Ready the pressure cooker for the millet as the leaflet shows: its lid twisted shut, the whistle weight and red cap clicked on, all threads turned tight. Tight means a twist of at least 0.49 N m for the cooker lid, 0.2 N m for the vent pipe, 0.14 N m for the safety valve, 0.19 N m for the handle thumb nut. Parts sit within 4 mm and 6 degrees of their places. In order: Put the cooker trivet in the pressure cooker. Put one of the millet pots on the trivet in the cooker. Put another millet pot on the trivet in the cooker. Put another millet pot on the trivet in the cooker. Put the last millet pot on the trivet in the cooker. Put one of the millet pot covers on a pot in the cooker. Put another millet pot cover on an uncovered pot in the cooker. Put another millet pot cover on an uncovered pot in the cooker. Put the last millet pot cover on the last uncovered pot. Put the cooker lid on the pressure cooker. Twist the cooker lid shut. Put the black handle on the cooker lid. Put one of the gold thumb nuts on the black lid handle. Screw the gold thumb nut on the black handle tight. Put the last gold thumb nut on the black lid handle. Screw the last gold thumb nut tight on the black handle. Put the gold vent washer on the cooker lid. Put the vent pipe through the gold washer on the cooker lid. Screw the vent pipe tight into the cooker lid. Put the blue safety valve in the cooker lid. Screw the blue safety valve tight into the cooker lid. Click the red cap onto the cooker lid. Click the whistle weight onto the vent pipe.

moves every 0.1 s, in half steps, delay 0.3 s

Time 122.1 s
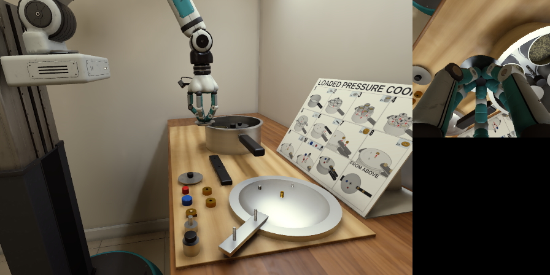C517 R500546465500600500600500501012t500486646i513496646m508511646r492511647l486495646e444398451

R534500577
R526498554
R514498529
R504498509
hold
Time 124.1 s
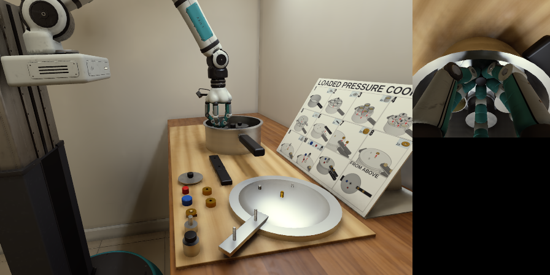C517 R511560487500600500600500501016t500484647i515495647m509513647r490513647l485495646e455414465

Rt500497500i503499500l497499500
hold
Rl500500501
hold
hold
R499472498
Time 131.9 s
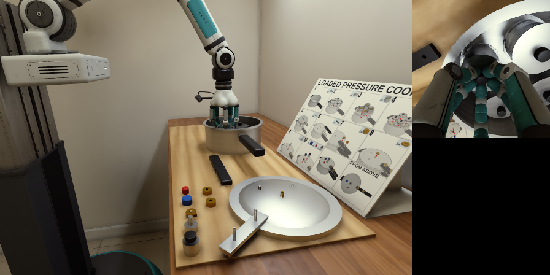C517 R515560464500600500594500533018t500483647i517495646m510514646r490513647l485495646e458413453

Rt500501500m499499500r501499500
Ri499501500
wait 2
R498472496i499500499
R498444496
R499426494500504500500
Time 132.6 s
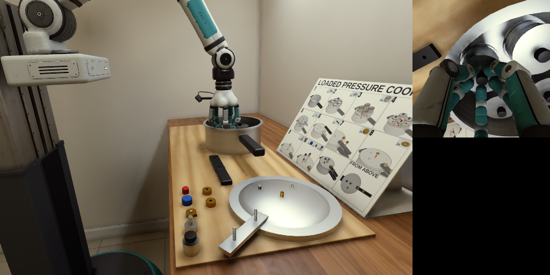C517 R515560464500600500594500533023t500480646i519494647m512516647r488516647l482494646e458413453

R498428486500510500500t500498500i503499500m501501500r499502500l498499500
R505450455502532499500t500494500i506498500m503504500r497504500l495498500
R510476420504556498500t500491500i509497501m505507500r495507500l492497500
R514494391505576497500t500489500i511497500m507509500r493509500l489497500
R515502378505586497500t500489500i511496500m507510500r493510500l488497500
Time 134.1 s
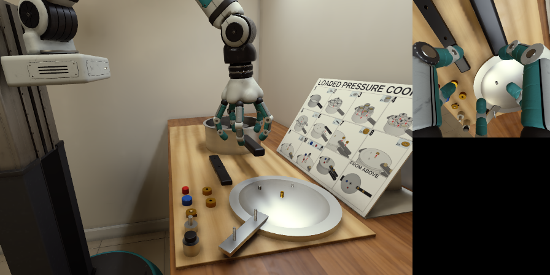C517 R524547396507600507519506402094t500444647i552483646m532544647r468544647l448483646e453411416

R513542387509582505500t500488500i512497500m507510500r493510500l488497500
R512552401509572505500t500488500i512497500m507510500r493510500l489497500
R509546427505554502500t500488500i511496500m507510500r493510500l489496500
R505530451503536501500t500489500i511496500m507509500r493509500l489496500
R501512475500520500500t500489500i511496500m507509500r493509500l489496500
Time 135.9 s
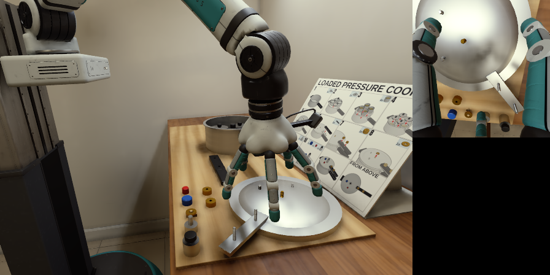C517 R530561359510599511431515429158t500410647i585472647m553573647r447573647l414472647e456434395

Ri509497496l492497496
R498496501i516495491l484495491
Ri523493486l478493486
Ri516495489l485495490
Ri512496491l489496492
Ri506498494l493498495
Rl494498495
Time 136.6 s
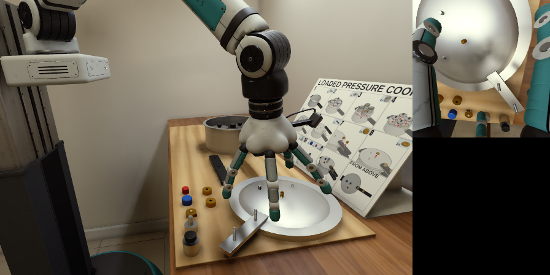C517 R530560359510599511431515429158t500410647i606466635m553573647r447573647l395466635e456434395

hold
R498510501500498500500t500503500m498497500r502497500
R497532499499494498500t500505500m497496500r503496500
R497548499499494498500
R497554499t500504499m498497499r502497499
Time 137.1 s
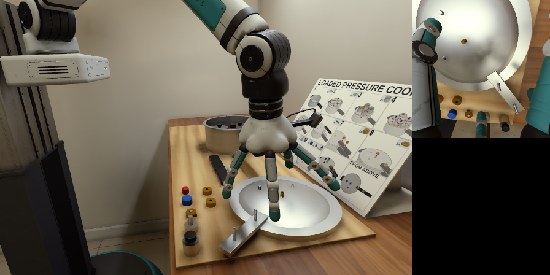C517 R530561359510599511431515429158t500411647i612464629m552572647r447572647l388464630e457435394

R498548501t500503500m498497500r502497500
R498536501500500500500t500503500m498497500r502497500
R498520501t500503500m497496500r503496500
R496508502t500503500
R498500501t500503500m497497500r502497500
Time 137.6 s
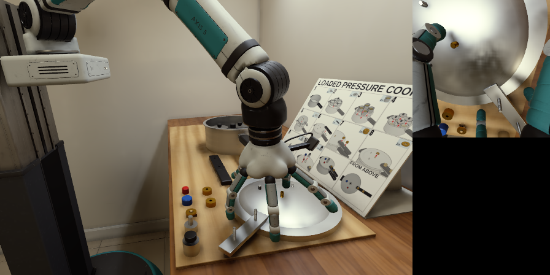C517 R530574358510599511433515427149t500417647i612464629m548566647r451567647l389464631e459445393

R499500503t500503500m497496500r503496500
Rt500503500m497496500
Rt500503500m497496500r503496500
Rt500503500m497496500r503496500
Rt500503500m497496500r503496500
Rm497495500r504496500
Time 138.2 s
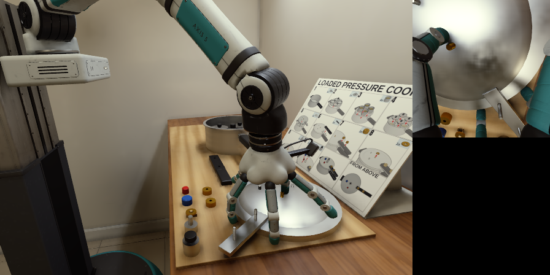C517 R530575358510599510433514427136t500424647i612464629m544561647r455562646l389464631e459446393

Rt500498500m500499500r504495500
Rt500502501m498497501r502497501
Rt500510501i499500501m494492501r505492501l501500501
Rt500518501i497501503m490486501r510487501l504501503
R499494503t500520500i495502505m488484501r512484501l507502506
R498488501t500520500i494502505m488483500r513483500l507502506
R498472501i494502505m488482500r512483500l506502505
R498448501i494502505l506502504
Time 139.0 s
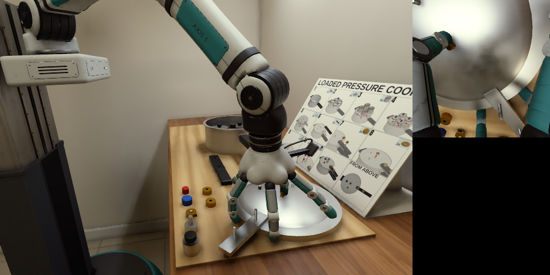C517 R530575358510599510433514427128t500427647i610464631m542558646r458558646l392465634e459446393

R498428501i494502504
R498416501i494502504
R498412501i493502504l505502503
R498414501i493502504l506502504
R497416504
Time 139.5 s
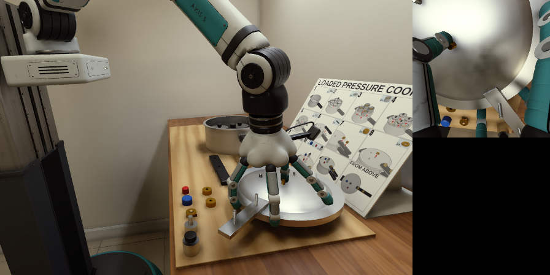C517 R530563358510599510433514427127t500427647i601467638m542558646r459557646l400467640e457436394

R496416506502498499500i495502503l505502502
R500430527502488499500i495501503l502501501
R502454564499472498500
R504478596497460499500i496501502r511484500l503501501
R506490610496452502500
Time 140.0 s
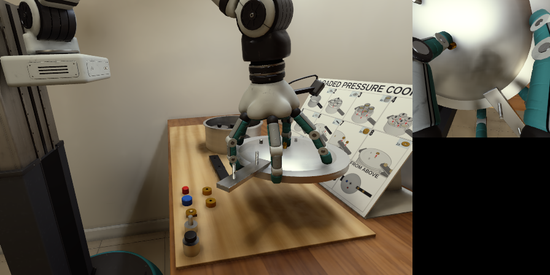C517 R530542360509599510436514425127t500427647i593470643m542558646r459557646l408470644e452422398

R504494611496450502500
R504496611498450501500
R504496611500452500500
R505496613500452500500
R505494613501450502500
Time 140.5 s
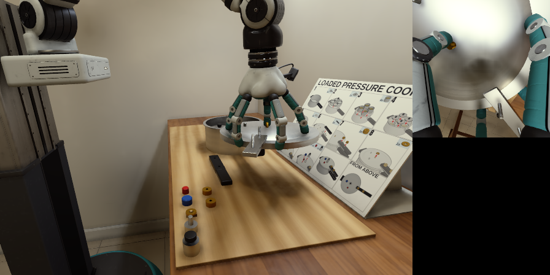C517 R532540388504600509472510404127t500427647i590471645m542558646r459557646l411471645e454415412

R505496613503450501500
R506496610503452501500
R504496611503452501500
R504496611504450503500
R504496611504450503500
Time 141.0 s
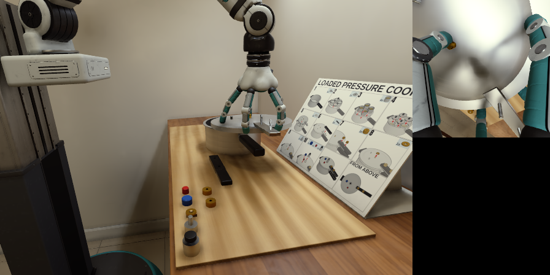C517 R534540418499600509518509402127t500427647i590471645m542558646r459557646l411471645e457412426

R506496610505452502500
R506496610505452502500
R505496608505452502500
R505496608505452502500
R504506591505460502500
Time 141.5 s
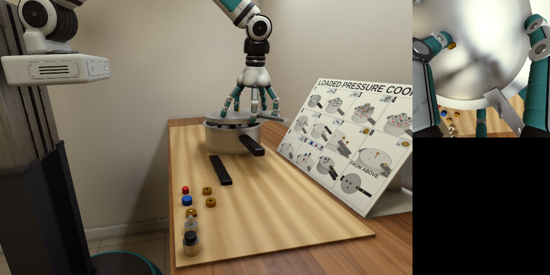C517 R536541451492599508563511423127t500427647i589471645m542558646r459557646l411471645e460414441

R501522562505472502500
R501524530505486502500
R500512509503494501500
hold
R496496497503500501500
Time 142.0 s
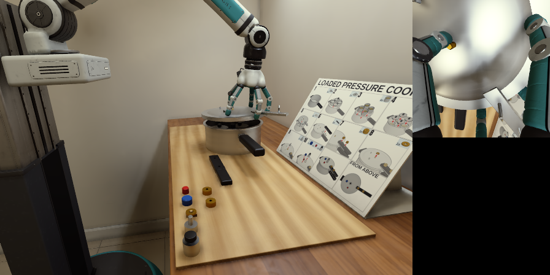C517 R537545468489599508581514443127t500427647i590471645m542558646r459557646l411471645e463421451

hold
hold
hold
hold
R496494497502500504500
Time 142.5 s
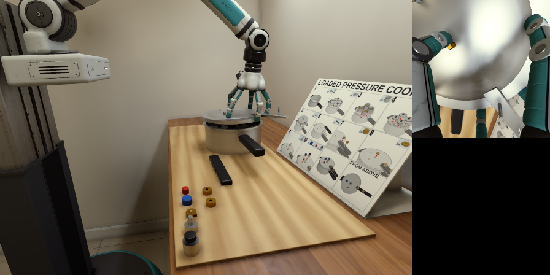C517 R537546469489599508581514444127t500427647i590471645m542558646r459557646l411471645e463421451

R497494495
hold
hold
hold
R500508496
R501522493
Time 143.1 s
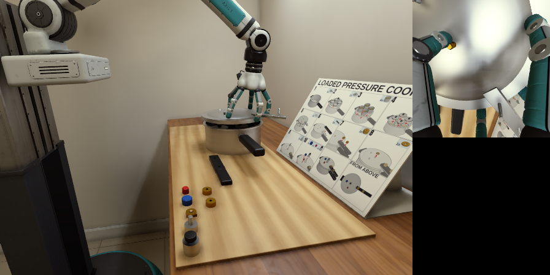C517 R537545468488599508581515444127t500427647i590471645m542558646r459557646l411471645e463422451

R499524494
R498518496t500520500r512485500
R499514498
R499512498
hold
hold
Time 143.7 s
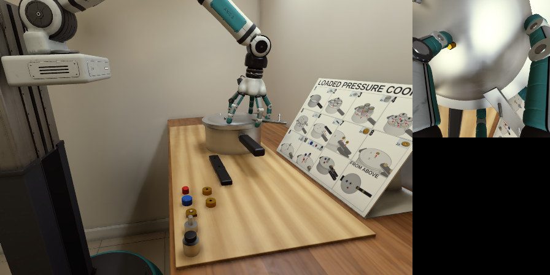C517 R537551467488599508581515444127t500427647i590471645m542558646r459557646l411471645e465426451

R496500495501506502500t500525499m488481500r512483500
R494498492501514502500t500532498m485476499r515479499
R489498487501524502500t500533498m484475499r515478499
R486498485503530501500r515477499
R483498484503534501500r514477499
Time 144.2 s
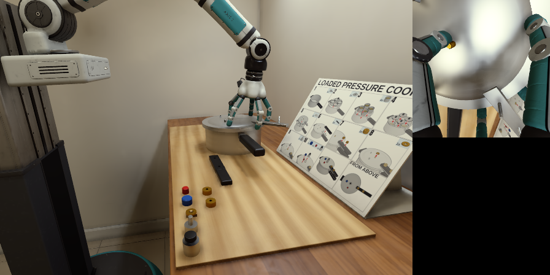C517 R537553467489599508580514441126t500427647i590471645m541557646r461556646l411471645e465425451

R481498483501538502500
R480500485502538504500
R480500485504538503500
R479502488503536501500
R479504488501536502500
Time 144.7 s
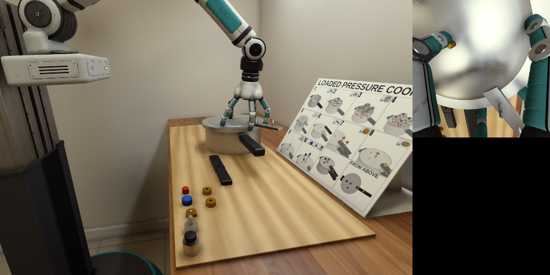C517 R533553464492599511559514420125t500427647i590471645m541557646r461556647l411471645e463421448

R480506490502534504500m484475498r513476498
R480508492503530501500
R483508493503526501500r511476499
R484508494504522503500
R487508495502518504500
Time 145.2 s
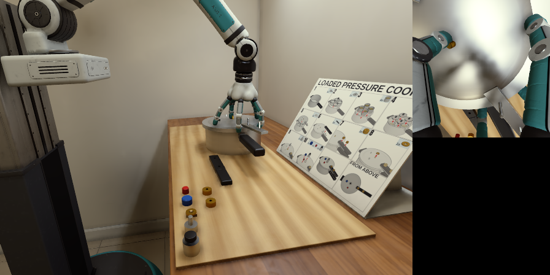C517 R528553461496599513529514405125t500426647i590471645m542556646r462556646l411471645e461416446

R488508497501516502500
R490508498503514501500
R490508498503510501500r510476499
R492508497503508501500
R492508497503508501500m481477499r507475499
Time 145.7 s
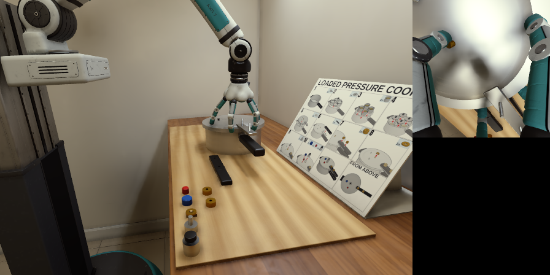C517 R526553461498599514516514402125t500426647i590471645m543555646r462556646l411471645e460415446

hold
Rm479478499r505474499
hold
hold
R495502498502504504500t501534498m479478499r504474499
